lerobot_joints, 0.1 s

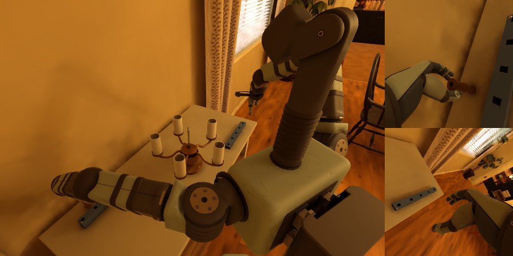R joints 154 18 9 114 43 -4 23, 503 -339 1092, 0 0 -100, 71 -71 0, 63, tips 12 1 105, 20 77 105, 5 77 105, -9 33 55. L joints 96 47 16 46 -7 -23 -46, 594 533 878, -1 1 -100, -100 0 1, 38, tips 12 -14 105, 20 -64 105, 5 -65 106, -8 -34 55. Torso joints 793. Base. Camera -136 347 1642, 71 -38 -60, -49 -87 -2
{"right_j1.pos": 153.6, "right_j2.pos": 18.2, "right_j3.pos": 9.1, "right_j4.pos": 114.4, "right_j5.pos": 42.7, "right_j6.pos": -4.1, "right_j7.pos": 22.5, "right_grip.pos": 79, "right_thumb_x.pos": 12.4, "right_thumb_y.pos": 1.1, "right_thumb_z.pos": 104.7, "right_index_x.pos": 20.2, "right_index_y.pos": 77.0, "right_index_z.pos": 105.4, "right_middle_x.pos": 5.3, "right_middle_y.pos": 77.1, "right_middle_z.pos": 105.1, "right_ring_x.pos": -8.6, "right_ring_y.pos": 33.5, "right_ring_z.pos": 55.5, "left_j1.pos": 95.8, "left_j2.pos": 46.8, "left_j3.pos": 16.1, "left_j4.pos": 46.2, "left_j5.pos": -7.0, "left_j6.pos": -22.6, "left_j7.pos": -46.1, "left_grip.pos": 47, "left_thumb_x.pos": 12.2, "left_thumb_y.pos": -13.7, "left_thumb_z.pos": 104.7, "left_index_x.pos": 20.3, "left_index_y.pos": -64.4, "left_index_z.pos": 105.5, "left_middle_x.pos": 5.3, "left_middle_y.pos": -64.6, "left_middle_z.pos": 105.8, "left_ring_x.pos": -8.2, "left_ring_y.pos": -33.8, "left_ring_z.pos": 55.4, "t1.pos": 792.6, "forward.pos": 0.0, "left.pos": 0.0, "turn_left.pos": 0.0}

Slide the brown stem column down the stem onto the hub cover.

{"right_j1.pos": 153.7, "right_j2.pos": 18.2, "right_j3.pos": 9.1, "right_j4.pos": 114.5, "right_j5.pos": 42.7, "right_j6.pos": -4.0, "right_j7.pos": 22.6, "right_grip.pos": 79, "right_thumb_x.pos": 12.8, "right_thumb_y.pos": 0.7, "right_thumb_z.pos": 104.7, "right_index_x.pos": 20.2, "right_index_y.pos": 76.3, "right_index_z.pos": 105.4, "right_middle_x.pos": 5.3, "right_middle_y.pos": 77.5, "right_middle_z.pos": 105.0, "right_ring_x.pos": -8.6, "right_ring_y.pos": 33.5, "right_ring_z.pos": 55.6, "left_j1.pos": 92.3, "left_j2.pos": 46.3, "left_j3.pos": 17.7, "left_j4.pos": 43.7, "left_j5.pos": -8.4, "left_j6.pos": -22.6, "left_j7.pos": -45.4, "left_grip.pos": 48, "left_thumb_x.pos": 12.4, "left_thumb_y.pos": -13.2, "left_thumb_z.pos": 104.7, "left_index_x.pos": 20.2, "left_index_y.pos": -64.5, "left_index_z.pos": 105.4, "left_middle_x.pos": 5.2, "left_middle_y.pos": -64.1, "left_middle_z.pos": 105.7, "left_ring_x.pos": -8.2, "left_ring_y.pos": -34.0, "left_ring_z.pos": 54.6, "t1.pos": 792.6, "forward.pos": 0.0, "left.pos": 0.1, "turn_left.pos": 0.0}
